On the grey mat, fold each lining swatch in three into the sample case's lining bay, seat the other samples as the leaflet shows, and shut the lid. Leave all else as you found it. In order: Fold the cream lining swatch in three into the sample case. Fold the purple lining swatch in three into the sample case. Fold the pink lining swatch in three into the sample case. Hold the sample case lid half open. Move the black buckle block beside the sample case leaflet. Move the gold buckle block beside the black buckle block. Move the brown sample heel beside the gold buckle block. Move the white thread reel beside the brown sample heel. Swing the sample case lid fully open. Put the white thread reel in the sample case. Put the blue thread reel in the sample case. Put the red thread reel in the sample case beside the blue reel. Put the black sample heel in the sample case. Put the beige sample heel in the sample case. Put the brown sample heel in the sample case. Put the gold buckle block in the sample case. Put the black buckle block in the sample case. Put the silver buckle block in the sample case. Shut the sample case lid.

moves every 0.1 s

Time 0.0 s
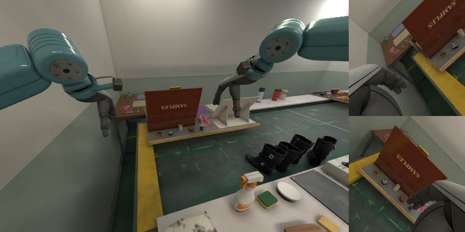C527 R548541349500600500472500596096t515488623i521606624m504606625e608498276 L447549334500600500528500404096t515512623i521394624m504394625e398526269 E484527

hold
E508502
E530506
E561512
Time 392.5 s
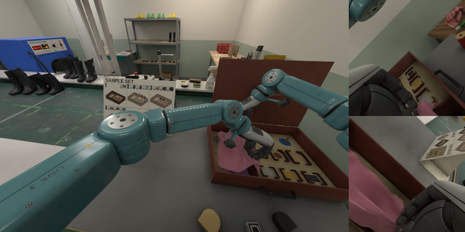C537 R581592357520598496404520517000t516541623i522555625m504554625e606543289 L574592313520598497403520516000t516458623i522445625m504448623e475547295 E500537

R503503500 L503503500500500499500
L501501500
hold
hold
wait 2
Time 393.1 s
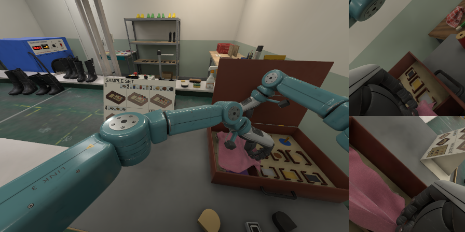C537 R581592358521598496404521517000t516541623i522555625m504554625e605543289 L574593313520598497403521516000t516458623i522445625m504448623e476548295 E500537

R498501500500500502500 L498501500500500501500
R495502501501500503500 L495503501500500503500
R494504501501500504500 L494504501500500504500
R493505501501500505500 L493504501500500505500
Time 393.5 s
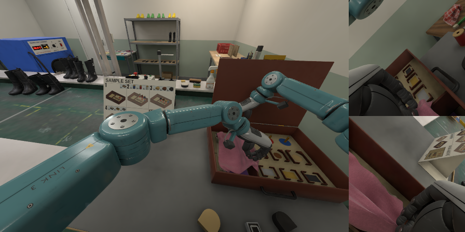C537 R579594358516599497403516517000t516541623i522555625m504554625e606544289 L572594314516599497403516516000t516458623i522445625m504448623e475548295 E500537

R492505501501500505500 L492505501501500506500
R491505501501500506500 L492505501501500506500
R491506501501500506500 L491506501501500506500
R491507502501500506500 L491506501501500506500
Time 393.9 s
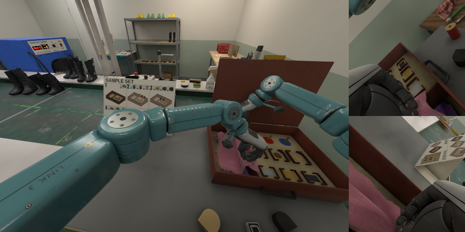C537 R575596358508600499402508517000t516541623i522555625m504554625e606547289 L568596314507600499402507516000t516458623i522445625m504448623e475546295 E500537

R490507502501500507500 L491507502501500507500
R490508501502500507500 L490507502501499507500
R491508501502500506500 L490508501500500506500
R490508501501500505500e499505501 L490508501500500505500
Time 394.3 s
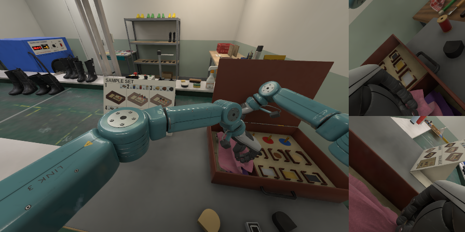C537 R570599359498600501402498518000t515541623i522555625m504554625e606550288 L563600315498600500401498516000t516458623i522445625m504448623e475545295 E500537

R490508502500500505500e497503502 L490508501501500504500
R490508502501500505500 L490508501501500504500e496506502
R491509501501500504500 L491509501501500504500e497508501
R492508501501500504500 L492508501500500504500e497506500
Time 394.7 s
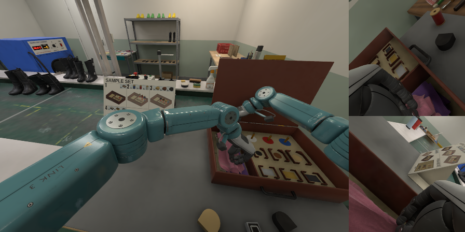C537 R566603360492600502402491517000t515541623i522555625m504554625e605553289 L559603315492600501402492516000t516458623i522445625m504448623e474547296 E500537

R492508501501500503500 L492508501500500504500
R493508501500500503500 L493507502501500504500
R494506501500500503500 L494506501501500503500
R495505501501500503500 L495505500500500502500
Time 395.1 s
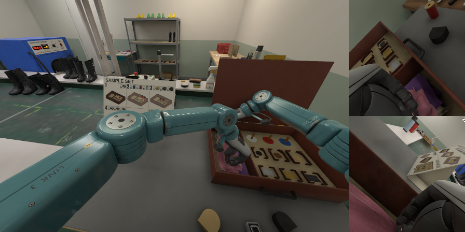C537 R563606360487599502402487517000t515541623i522555625m504554625e604555289 L556606316487599502402487516000t516458623i522445625m504448623e473548296 E500537

L497503500
R499501500 L499501500500500501500
hold
R500500500
hold
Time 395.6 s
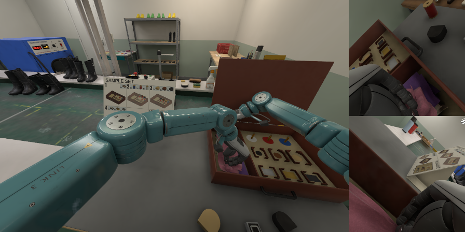C537 R562607360486599503403486517000t515541623i522555625m504554625e604556289 L555607316486599502402486516000t516458623i522445625m504448623e473548296 E500537

R498501500 L499500500
R497501500500500502500 L497501501501500501500
R496502501 L496502501501500503500e499504499
R496502501500500503500 L496502501501500503500e501506499
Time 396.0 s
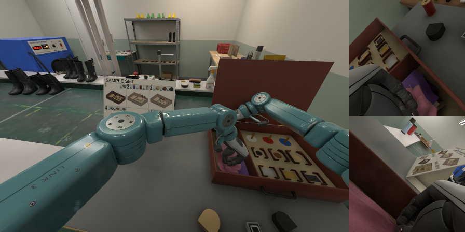C537 R561607361484599503403484517000t515541623i522555625m504554625e603557289 L554607316484599503403483516000t516458623i522445625m504448623e473549296 E500537

R497502500500500503500 L497502500500500503500
R498502500501500503500 L498502500500500503500
R499502500 L499502500501500502500
R500502500500500501500 L499502501501500501500
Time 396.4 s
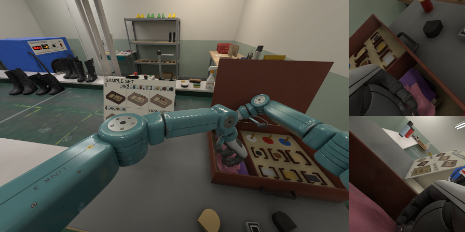C537 R560608361480598504403480517000t515541623i522555625m504554625e603558289 L553608316480598504403480515000t516458623i522445625m504448623e474550296 E500537

R500502500t501507498i499494498m500498499 Lt500494498i499507497
Rt500499500i499500499m500502500 L500501500t499502500i499500499m500495501
Rt500494501i500504500m500505500 Lt499507502i500496500m500493502
Rt500493501i500505500 L501500499t500508502
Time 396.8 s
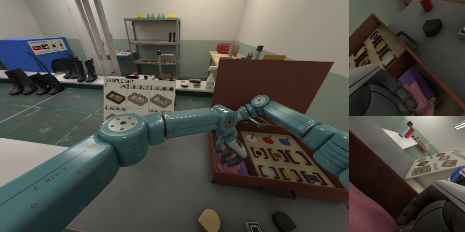C537 R560608361480598503404480517004t515538624i521556625m504557625e603558289 L553608317480598504403480515005t515462624i521443625m504443624e474550295 E500537

Rt500494501i500505501m500504501
Rt500495501i500504501m500503501 Lt500504500i500497500m500497500
R501500500t500496500i500504500m500504500 Lt500504500i500496500m500496500
Rm500503500
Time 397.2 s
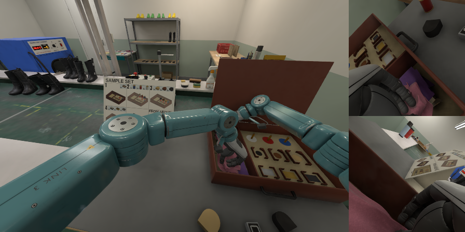C537 R560608361480598503404480517015t515532624i521562625m504562625e603558289 L553608316480598504403480515015t515468624i521438625m504438625e474550295 E500537

R501499500 L501500500
Rt500497500i500502500m500502500 Lt500503500i500498500m500497500
Rt500497500i500502500m500503500 L501499500i500497500
R501499500
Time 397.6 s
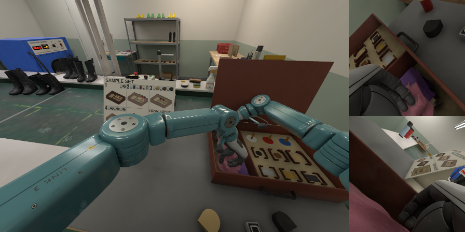C537 R560608361480598503404480517020t515529624i521564625m504565625e603558289 L554608316480598503403480515021t515471624i521435625m504435625e474550295 E500537

R501496500500500498500 L501496500500500498500
R501493500500501497500 L501492500499500497500
R501489500499500497500 L500489500499500497500
R501486500499500497500 L501487500500500497500
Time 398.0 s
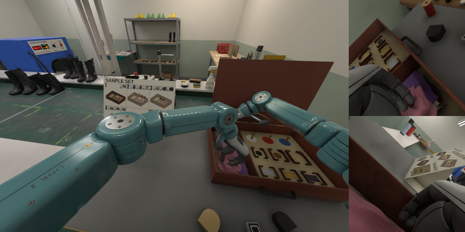C537 R561605361484599503403484517022t515528624i521565625m504566625e603556289 L554604316484599503403484515022t515471624i521434625m504435625e473549296 E500537

R501484500499500497500 L502484500500500497500
R502483499500500497500 L502483500499500497500
R502483499500500498500 L501483500499500498500
R501483500499500498500 L501484499500500498500
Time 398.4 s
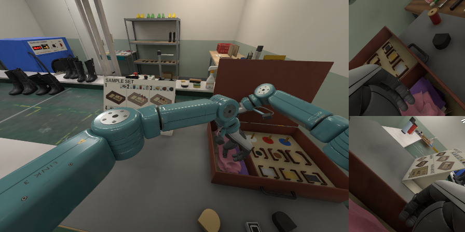C537 R562597360488599502402488518022t515528624i521565625m504566625e605552289 L555597316488599502402488515022t515471624i521434625m504435625e471546297 E500537

R501485500499500498500 L501485499500500498500
R501487500500500498500 L501487500500500498500
R501493500 L501492500
hold
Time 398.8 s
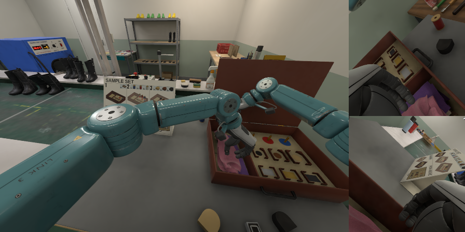C537 R562593360490599502402490518022t515528624i521565625m504566625e605550290 L556593316490599502402490515022t515471624i521434625m504435625e470544298 E500537

R500500500
hold
R500499500i500501500 L500500500t500501500m500499500
R500495498500501500500 L499496500499500499500
R501491496500503499500t500499500 L499492499
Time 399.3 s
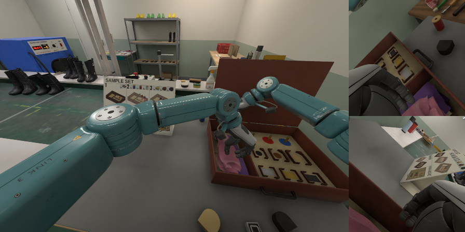C537 R562592360490600502402490519022t515528624i521566625m504566625e605549289 L555592316491600501402491515023t515472624i521434625m504434625e470544298 E500537

R502488494499503498500 L498489499500500499500
R502487493499503498500t500498500i500501500m500501500 L497488499500500498500t500501500i500499500m500499500e492492503
R503486493499504499500t500499500e511489492 L496487500
R503485493500505499500t500499500i500502500m500502500 L496487500499500498500t500502500i500498500m500499500
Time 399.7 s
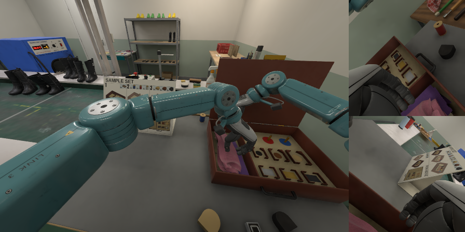C537 R564586357493600501403493525024t515527624i521566625m504567625e609546286 L554586315493600501401493516024t515473624i522434625m504433625e467541299 E500537

R505484493500505498500m500501500 L495487499499500498500
R506482493499504498500t500498500m500501500 L494486499500500498500m500499500e489490503
R506481493499505498500m500501500 L492487499500499498500e489489504
R508480493499505497500i500501500m500502500 L492488499499499498500t500501500i500499500m500498500e487493503
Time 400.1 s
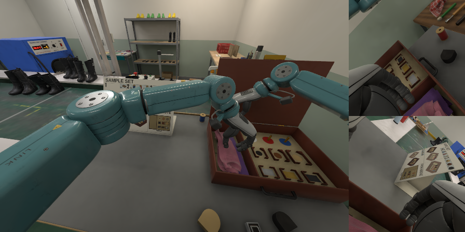C537 R566578354496600501405496532027t515525624i521568625m504568625e614541283 L551580315496600501401496515027t515474624i522432625m504432625e463538300 E500537

R509479494499505497500 L491489499499500497500e487494504
R510478496499506498500t500498500i500502500m500502500 L490490499499500497500t500502500i500498500m500498500e484492503
R512478497500508499500 L489492499499499498500e484494503
R514476497501510500500t500497500i500503500m500502500 L488494498499498499500
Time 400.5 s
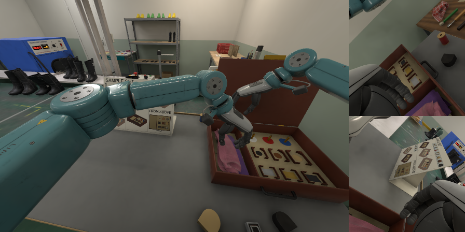C537 R571568352499600501409499542031t515524624i521570625m504570625e616537280 L547576314500600500401500514030t515476624i522430625m504430625e456535301 E500537

R517474497502513502500 L485496499500497500500
R520471497503515503500t501497500i500503500m500502500 L482495499500496500500t501501500i500499500m500499500
R523470497503516503500m500502500 L478495498500496500500
R526469497503517503500t500497500i500502500m500503500 L475495498500496500500t500502500i500499500m500498500
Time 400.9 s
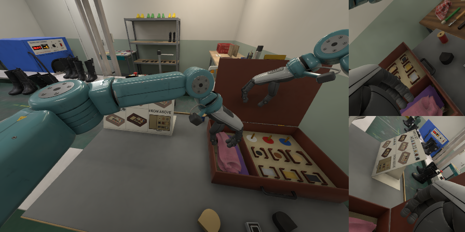C537 R580555351496600506421493561036t515521624i521573625m504572625e622533273 L539574314500600500400500508032t515476624i522429625m504429625e447533303 E500537

R529468497504517503500t500498500 L473496499500496500500
R530467497504516503500t500497500i500502500m500503500 L471497499499496500500t500502500i500499500
R532468497503517503500e508489484 L469497499499495500500e467494497
R533469498503517503500t500497500i500503500m500502500 L468497499500495500500i500498500m500499500
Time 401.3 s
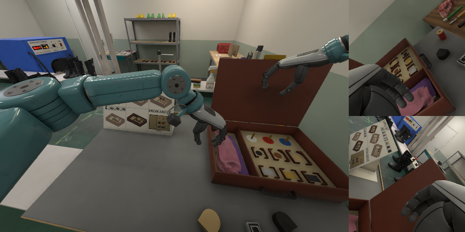C537 R594542350493599512440486578042t515518624i521575625m504576625e626530265 L526573313501600500400501501035t515478624i522429625m504428625e433532302 E500537

R532469498504517502500 L468497499500496501500t500501500
R532471498504517502500t500497500i500503500m500502500 L468498499500496501500t500501500m500499500
R531473499503517503500m500502500 L469498499500496500500
R529475499503516503500t500498500i500502500m500503500 L471498499499496500500t500502500i499499500m500499500
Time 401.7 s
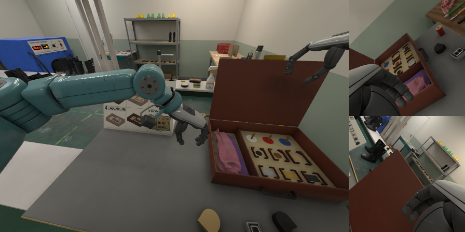C537 R607529349493598519462480590047t515516624i521578625m504578625e628527261 L512572313501600500400501495037t515479624i522427625m504427625e420531299 E500537

R526477500504516502500 L473499499499496501500
R524480501505515502500 L476499499500496501500i500499500m500499500
R523481505506513502500 L479499500500496500500e480497491
R523483510507512501500 L481500500500496500500
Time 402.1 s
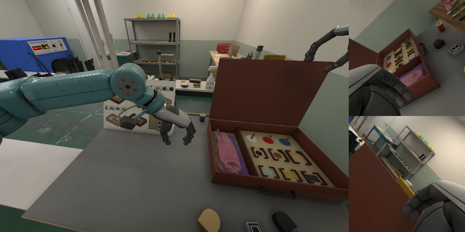C537 R618520351494596528482472594049t515515624i521579625m504580625e628525259 L502572313500600500401500489039t515480624i521426625m504426625e409531296 E500537

R522484515507511500500 L483501500500496500500
R521485518507511500500 L485501500500496500500
R519487520507511500500 L487501500499496500500
R517490519507510500500 L487501500499496501500
